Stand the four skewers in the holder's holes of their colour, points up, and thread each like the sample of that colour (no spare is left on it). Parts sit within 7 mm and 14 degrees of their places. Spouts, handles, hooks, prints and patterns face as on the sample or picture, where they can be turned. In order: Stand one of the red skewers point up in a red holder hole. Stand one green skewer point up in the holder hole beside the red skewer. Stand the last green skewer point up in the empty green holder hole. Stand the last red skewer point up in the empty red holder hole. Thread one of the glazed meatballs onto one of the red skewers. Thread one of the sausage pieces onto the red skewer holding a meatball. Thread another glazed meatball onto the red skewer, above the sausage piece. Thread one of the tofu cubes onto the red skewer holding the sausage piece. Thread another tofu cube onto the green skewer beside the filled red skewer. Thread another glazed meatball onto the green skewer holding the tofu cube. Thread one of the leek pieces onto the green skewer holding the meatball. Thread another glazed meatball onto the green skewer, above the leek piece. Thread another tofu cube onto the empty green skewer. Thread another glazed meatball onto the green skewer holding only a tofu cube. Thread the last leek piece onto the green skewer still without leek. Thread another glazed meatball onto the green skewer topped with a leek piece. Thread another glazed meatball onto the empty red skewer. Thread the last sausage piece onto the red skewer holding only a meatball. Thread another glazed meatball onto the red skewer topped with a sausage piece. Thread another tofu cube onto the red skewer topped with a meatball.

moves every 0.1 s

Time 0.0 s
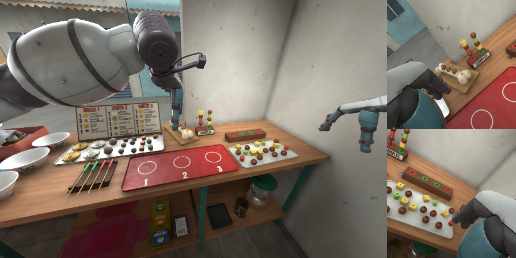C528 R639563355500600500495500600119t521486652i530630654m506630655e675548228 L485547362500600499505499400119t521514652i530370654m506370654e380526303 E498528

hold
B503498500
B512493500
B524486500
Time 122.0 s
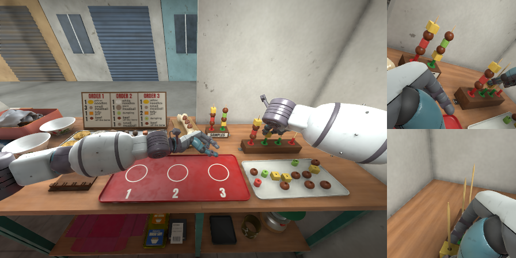C534 R597598387493587550599501512008t523538653i524578654m509556579e650549271 L524601359587544479478497403016t521468653i523417655m508446592e365574301 E510534

R500512500
R500510500
hold
hold
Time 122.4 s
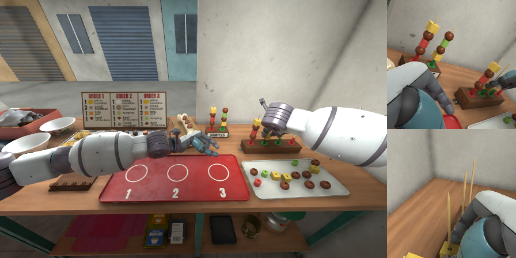C534 R597601387493587550599501513008t523538653i524578654m509556579e650550271 L524601359587544479478497403016t521468653i523417655m508446592e365574301 E510534

hold
Rt500503500i500498500
R500500501t501500500i500499500
Rt500499500i500501500
hold
R500500500t500499500i500501500
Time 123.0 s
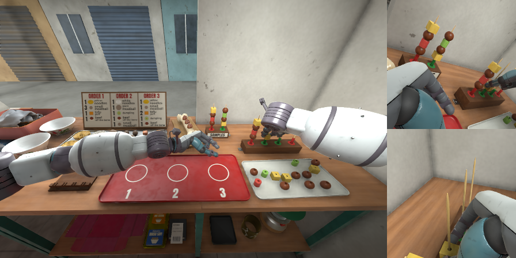C534 R597601387493587549599501513010t523537653i524580654m509556579e650550271 L524601359587544479478497403016t521468653i523417655m508446592e365574301 E510534

Rt500499500i500501500
Rt500495500i499505500m500500501
Rt499489500i498511500m500499506
R500500496m500498509
R501500491t499494500i499505500m500498509
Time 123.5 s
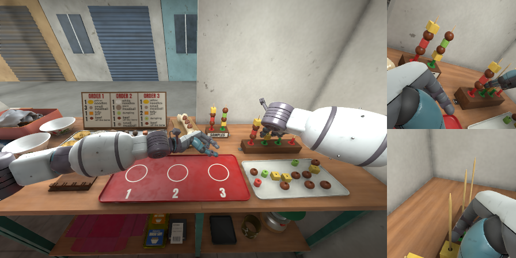C534 R597601386493587549599501513024t522527653i522589654m509554584e650550271 L524601359587544479478497403016t521468653i523417655m508446592e365574301 E510534

R504499483m500500507
R509498477500501500500m499501505
R518500471500503500500e516497474
R526503468500505500500m500500502e517498470
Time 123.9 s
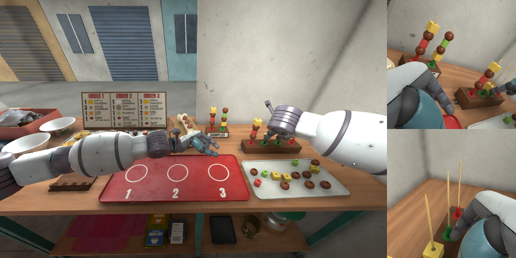C534 R601600378494586550599501511026t522525653i522590654m508554591e654550264 L524601359587544479478497403016t521468653i523417655m508446592e365574301 E510534

R534506467499506500500e518498466
R539508468499507500500m500500501e517499465
R542508469499508500500e516499464
R542508471500508500500e515501463
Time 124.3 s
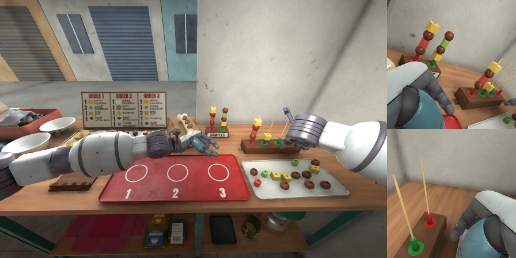C534 R616603365498587550600501502026t522525653i522590654m508554592e661549250 L524601359587544479478497403016t521468653i523417655m508446592e365574301 E510534

R544508476500508499500e513499466
R547510481500508499500
R549510487499508499500
R548511490499507500500
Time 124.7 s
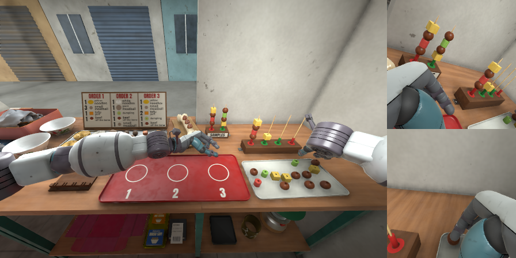C534 R635607357504587550600500491026t522525653i522590654m508554593e666550237 L524601359587544479478497403016t521468653i523417655m508446592e365574301 E510534

R541513495500506500500
R531514499500505499500e502499493
R518513502500503499500
R508509504
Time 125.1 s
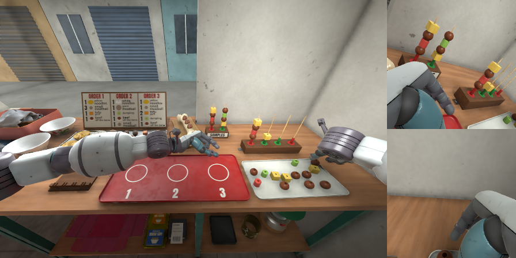C534 R648612357508587549599500484026t522525653i522590654m508554593e667550233 L524601359587544479478497403016t521468653i523417655m508446592e365574301 E510534

R502505503
hold
R500500500
hold
hold
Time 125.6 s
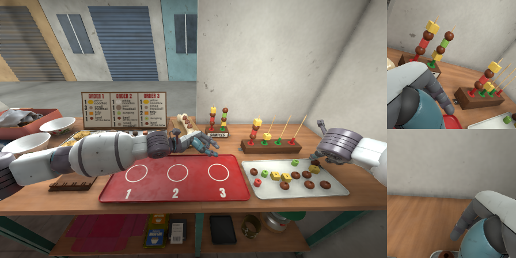C534 R649613357508587549599500484026t522525653i522590654m508554593e667550234 L524601359587544479478497403016t521468653i523417655m508446592e365574301 E510534

R500510502t500503500i500498500
R500519505t500505500i501496500
R500520505
R501512503t499504500i500497500
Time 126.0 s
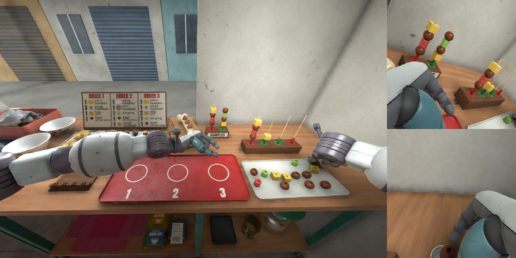C534 R649619359508587549599500484020t522530653i523587654m508554593e666552235 L524601359587544479478497403016t521468653i523417655m508446592e365574301 E510534

R500505501t500503500i500497500
Rt500503500i500497500
Rt500503500i500497500
Rt500504500i500497500
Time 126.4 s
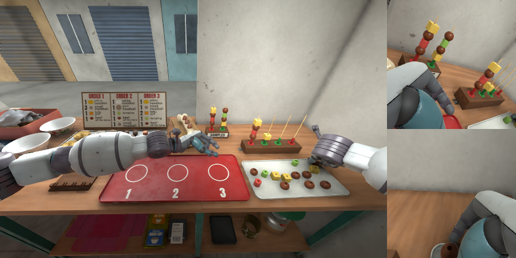C534 R649620359508587549599500484016t522532653i523585654m508554593e666553236 L524601359587544479478497403016t521468653i523417655m508446592e365574301 E510534

Rt500504500i500497500
Rt500504500i500496500
Rt500501500i500499500
R500499500t500505499i501495499m500500498
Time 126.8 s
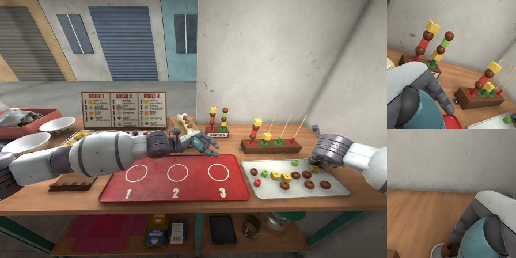C534 R649620359508587549599500484013t522535653i523583655m508554593e666553236 L524601359587544479478497403016t521468653i523417655m508446592e365574301 E510534

R500495500t500509498i501491498m500499496
R499488500
R495478502500499500500t501510498i501490498m500500496
R490469504500498500500m500500496
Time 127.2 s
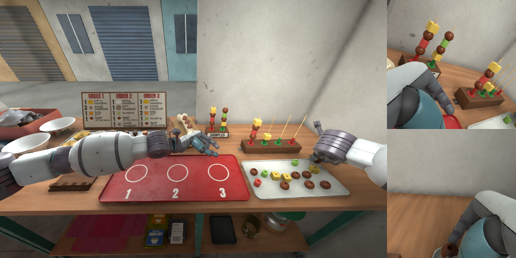C534 R648614359508587549599500485009t521537653i523580654m508554588e666552235 L524601359587544479478497403016t521468653i523417655m508446592e365574301 E510534

R480463509500496500500t501511498m500500496e498490509
R471462513500494500500i501491498m500500496e497487514
R465462517500492500500m500500496
R463463517500492500500
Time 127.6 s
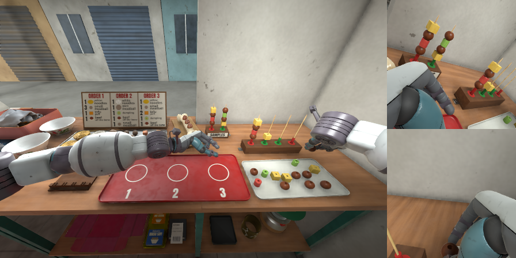C534 R636599364504587550600500493007t521539653i523580655m509554583e665547240 L524601359587544479478497403016t521468653i523417655m508446592e365574301 E510534

R462462517500492500500t502509497m500500497
R462462517500492500500e492488523
R462462517500492500500m500501498e491486524
R462462518500492500500e489486526
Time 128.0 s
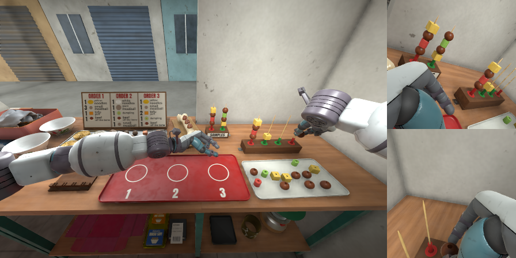C534 R620583371498587550600500504007t522539652i523580655m509554580e662543249 L524601359587544479478497403016t521468653i523417655m508446592e365574301 E510534

R461463517500491500500t501507498i501491497m500502498e488487526
R462463517500491500500e487486526
R464464516500492501500e487486525
R467466516500493501500e487487523 Le500497501
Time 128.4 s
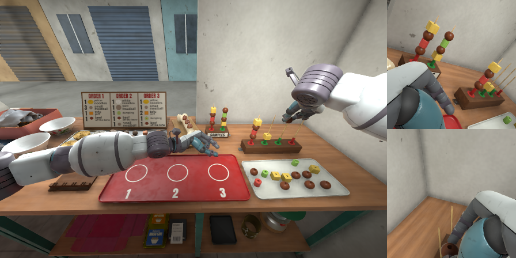C534 R605568378492587549599500515008t522539653i523579654m509556578e657537259 L524601359587544479478497403016t521468653i523417655m508446592e365574301 E510534

R474475512500494500500e490489517
R483482508500496500500
R493493503
R498497501
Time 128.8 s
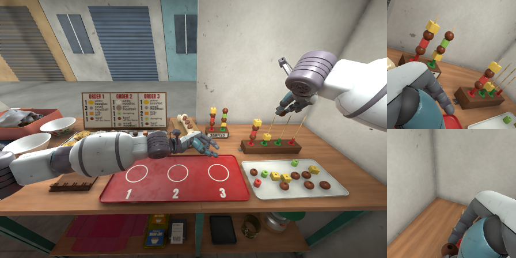C534 R599564381490587548598500520008t522539653i523579654m509556578e654535265 L524602359587544479478497403016t521468653i523417655m508446592e365574301 E510534

hold
R500500500
hold
R499501502
R499501507
R497503512
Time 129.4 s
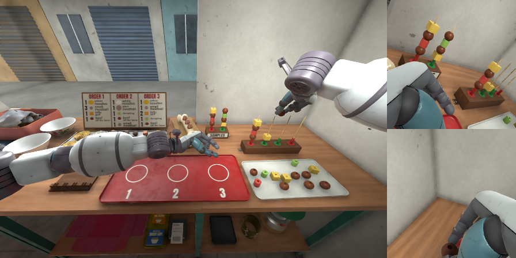C534 R599564382490587549598500520008t522539653i523579654m509556578e653535266 L524602359587544479478497403016t521468653i523417655m508446592e365574301 E510534

R497504516
R496507514
R498509509
R499511503
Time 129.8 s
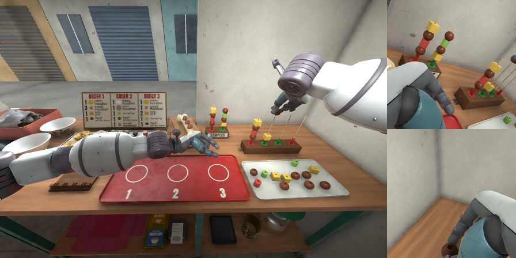C534 R597566387490587548598500520008t522539653i523579654m509556578e651536270 L524602359587544479478497403016t521468653i523417655m508446592e365574301 E510534

R500512500
R500513500
R500516500e501504499
R500518501500500501500e501504499
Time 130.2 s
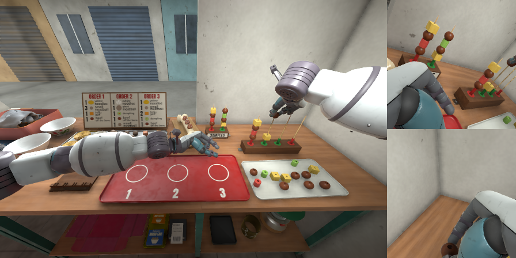C534 R597570387490587549598500520008t522539653i523578654m509556578e651538270 L524601359587544479478497403016t521468653i523417655m508446592e365574301 E510534

R500520500e501506499
R501519500
R500520500
R500520500
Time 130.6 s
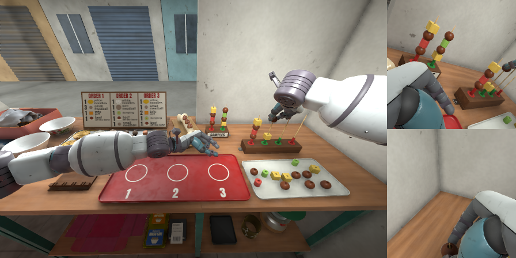C534 R597575387490587549598501520008t522539653i523578654m509556578e651540269 L524601359587544479478497403016t521468653i523417655m508446592e365573301 E510534

R500521500
R500520501
R500520501
R500521500e501505498
